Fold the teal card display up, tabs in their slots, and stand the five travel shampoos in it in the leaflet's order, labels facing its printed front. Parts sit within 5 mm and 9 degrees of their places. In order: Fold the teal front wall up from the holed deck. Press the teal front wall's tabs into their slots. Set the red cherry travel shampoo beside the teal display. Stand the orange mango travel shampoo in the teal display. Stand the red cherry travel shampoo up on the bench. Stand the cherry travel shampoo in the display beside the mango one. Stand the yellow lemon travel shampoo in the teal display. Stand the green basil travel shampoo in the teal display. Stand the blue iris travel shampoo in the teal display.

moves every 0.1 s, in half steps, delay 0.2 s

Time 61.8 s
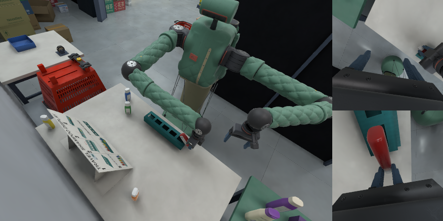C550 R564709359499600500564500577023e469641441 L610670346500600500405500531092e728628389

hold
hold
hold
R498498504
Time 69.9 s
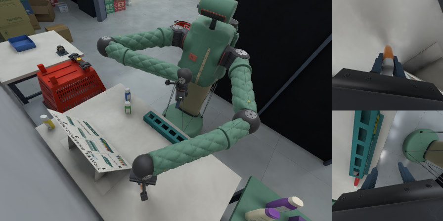C550 R541682419500600500509500600058e430628476 L501700305500600499400500509026e613634360

L573484589502464499500e581498492
L571476586503464501500e576494495
L575482588502464499500e573494499
L574482591502464499500e573494502
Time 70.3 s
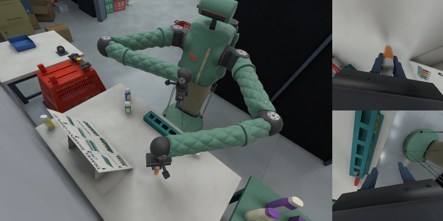C550 R541682418500600500509500600058e430628477 L515696322500600499401500483026e635630357

L573482589502464499500
L573480589502462499500
L572482588502464499500
L572482588502464499500e563498509
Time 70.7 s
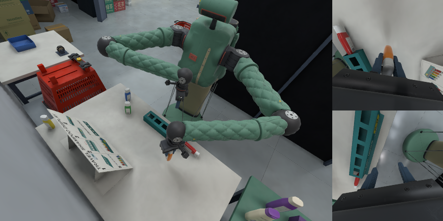C550 R541682418500600500509500600058e430628477 L531693341500600499409499458026e654627358

L573482589502464499500e563490512
L568484585502466499500
L560488576502468499500
L543496554502476499500
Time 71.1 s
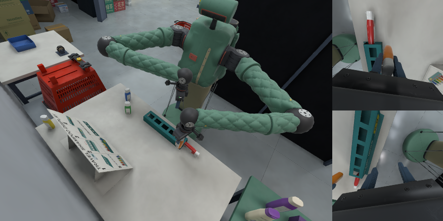C550 R541683418500600500509500600058e430628477 L546690359500600500423499436026e670626360

L523506531500484500500
L507510512499490498500
L501506506
hold
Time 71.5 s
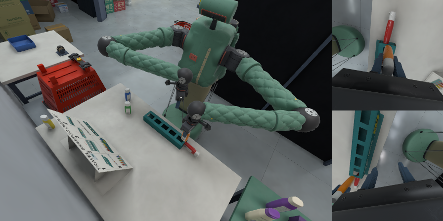C550 R541682419500600500509500600058e430629477 L553690368499600500434500425026e679626363

hold
hold
hold
L499498503
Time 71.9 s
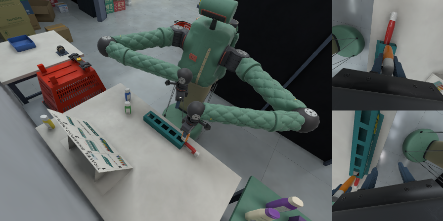C550 R541683418500600500509500600058e430629477 L553691368500600500435500424026e679626363

L498498504
L498496504
hold
hold
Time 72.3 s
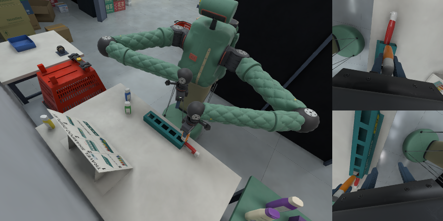C550 R541683418500600500509500600058e430629477 L553691368500600500435500424026e679627363

hold
L499500503
L499504503
L499506503
L498508501
L498508501
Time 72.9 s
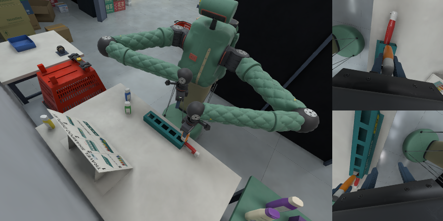C550 R541683418500600500509500600058e430629477 L553692368500600500435500424026e679627362

L499508503
L499506503
L499508503
L499508503
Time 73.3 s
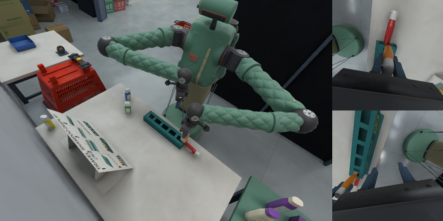C550 R541683418500600500509500600058e430629477 L553695368500600500435500424026e678628362

L499508503
L499508503e489504497
L499496503e492504498
Le496512498
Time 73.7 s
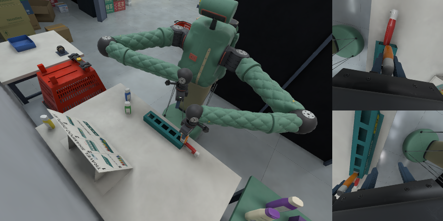C550 R541683418500600500509500600058e430629477 L553697368500600500435500424026e678629362

hold
hold
hold
hold
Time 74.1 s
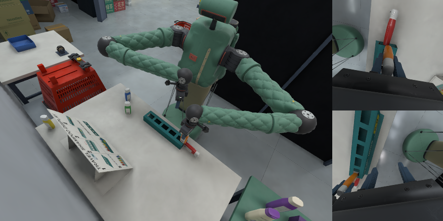C550 R541682418500600500509500600058e430629477 L553697368500600500435500424026e678630362

L500490504
L500482504
L499470503
L499464503
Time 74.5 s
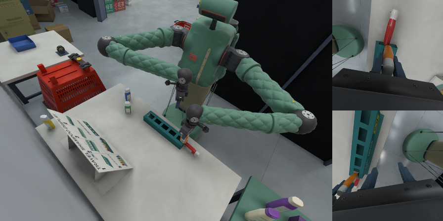C550 R541683418500600500509500600058e430629477 L553696368500600500435500424026e678629362

L499468503
L499478503
L499486503
L499490503
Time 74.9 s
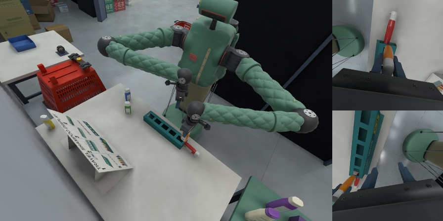C550 R541683418500600500509500600058e430629477 L553691368500600500435500424026e679627362

hold
hold
hold
L499500503
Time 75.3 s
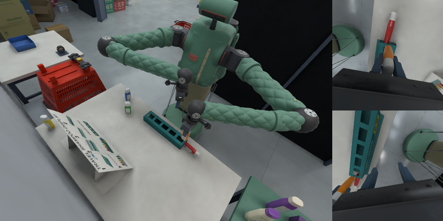C550 R541683418500600500509500600058e430629477 L553689368500600500435500424026e679627362

L499504503
L501508502
L501508502
L499508503e489504497
L499508503e489504497
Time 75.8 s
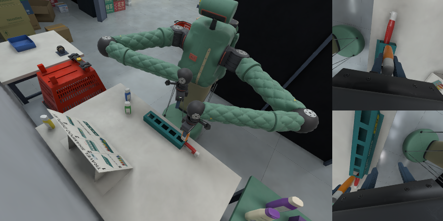C550 R541683418500600500509500600058e430629477 L553691368500600500435500424026e679628362

L499508503e489506497
L499508503
L499508503
L499508503
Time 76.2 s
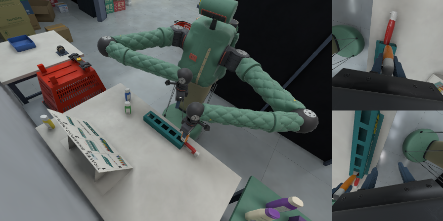C550 R541683418500600500509500600058e430628477 L553693368500600500435500424026e678628362

L499508503
L499508503
L500508504
L500508504
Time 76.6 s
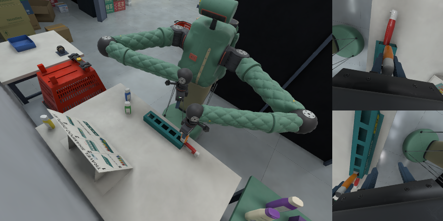C550 R541683418500600500509500600058e430628477 L553695368500600500435500424026e678629362

L499508503
L499496503
hold
hold
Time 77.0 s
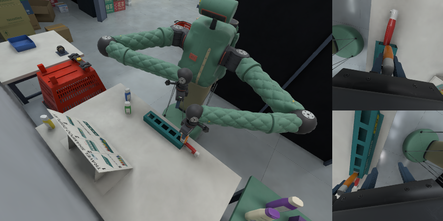C550 R541682419500600500509500600058e430628477 L553697368500600499435499424026e678630362

hold
hold
hold
L501490502
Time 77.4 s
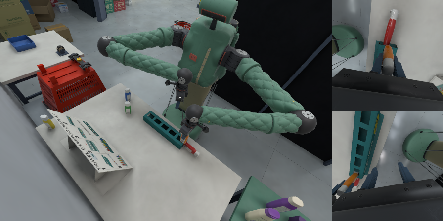C550 R541683418500600500509500600058e430628477 L553697368500600500435500424026e678630362

L501482502
L499470503
L499464503
L499466503
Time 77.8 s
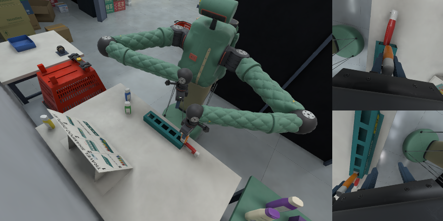C550 R541683418500600500509500600058e430628477 L553695368500600500435500424026e679629362

L499478503
L499486503
hold
L499494503
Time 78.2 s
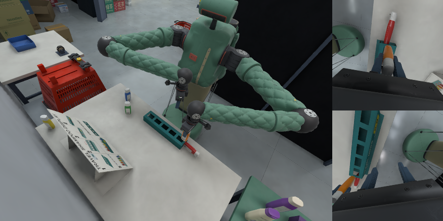C550 R541683419500600500509500600058e430628477 L553690368500600500435500424026e679627362

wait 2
L499498503
L499504503
L498508504500498500500
L498508504
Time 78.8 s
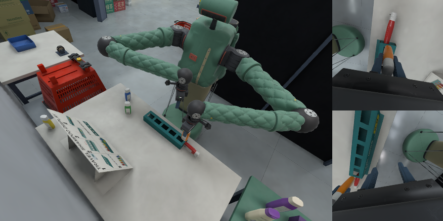C550 R541683418500600500509500600058e430628477 L553689368500600500435500424026e679627362

L500508504500498500500
L500508504
L500508504500498500500
L499508503
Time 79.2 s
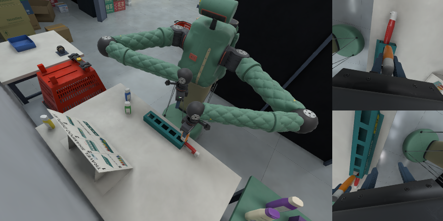C550 R541683418500600500509500600058e430628477 L553692368500600500436500423026e679628362

L499510503
L499508503
L499508503e489504497
L499508503e489502497
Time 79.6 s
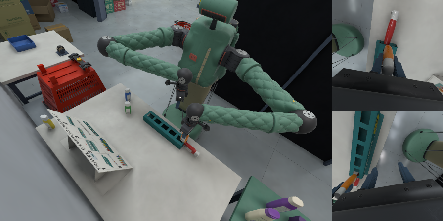C550 R541683418500600500509500600058e430628477 L553694368500600500436500423026e678630362

L499508503
L499508503
L499496503
hold
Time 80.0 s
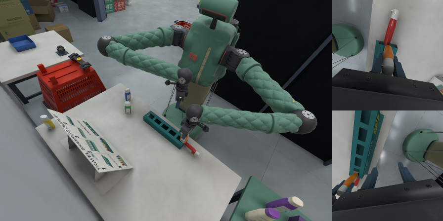C550 R541683418500600500509500600058e430628477 L553697368500600500436500423026e678630362

hold
hold
hold
hold
R499496503
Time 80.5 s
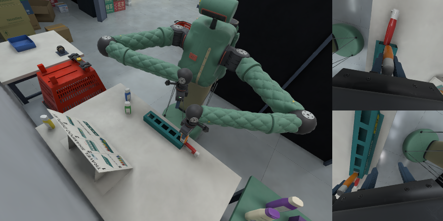C550 R541683418500600500509500600058e430628477 L553697368500600500436500423026e678630362

R496490505 L499492503
R485482506 L499486503
R463480512 L498478504
R438482520 L492474510
R414484527 L472476528
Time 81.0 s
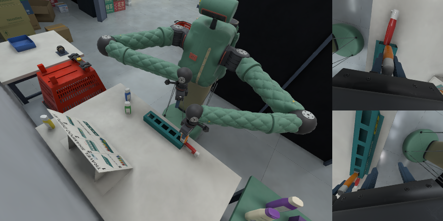C550 R540681419500600500509500600058e429627478 L553696368500600500436500423026e678629362

R402484530 L450480545
R394484529e448504597 L437488555500500500500e426494485
R396486528e458502594 L441496553
R397484530e461502597 L457498541
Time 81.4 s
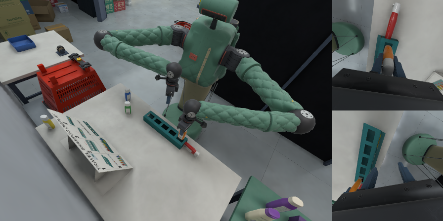C550 R523678423500600499509501600058e419627494 L547692373500600500436500423026e672628361

R402484530e467506594 L474498527
R411486526e472506586 L487496514
R424488521
R448490514
